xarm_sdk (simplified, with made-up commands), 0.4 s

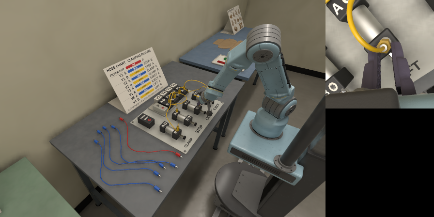R 428 79 84, 47 -25 -85, -50 -87 -2, 14. Base. Camera 110 875 747, 46 -61 -64, -81 -59 -1
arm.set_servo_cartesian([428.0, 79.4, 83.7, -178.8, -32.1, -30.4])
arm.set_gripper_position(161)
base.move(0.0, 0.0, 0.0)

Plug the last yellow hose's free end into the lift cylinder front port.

arm.set_servo_cartesian([427.2, 78.8, 79.8, -179.0, -31.9, -30.4])
arm.set_gripper_position(0)
base.move(0.0, 0.1, 0.0)
